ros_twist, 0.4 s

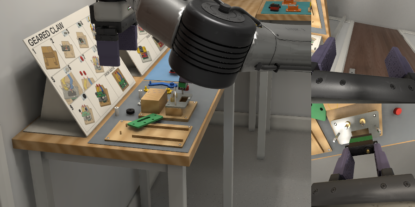R 464 -149 115, 12 -7 -99, -1 -100 7, 39. L 499 293 315, 0 0 -100, 0 100 0, 94. Camera 148 1203 605, 27 -88 -38, -96 -28 -4

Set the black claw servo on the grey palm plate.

right_twist: {linear: {x: 0.000, y: 0.002, z: -0.050}, angular: {x: 0.00, y: 0.00, z: 0.00}}
right_gripper: {position: 0.031}
left_twist: {linear: {x: 0.000, y: 0.000, z: 0.000}, angular: {x: 0.00, y: 0.00, z: 0.00}}
left_gripper: {position: 0.094}
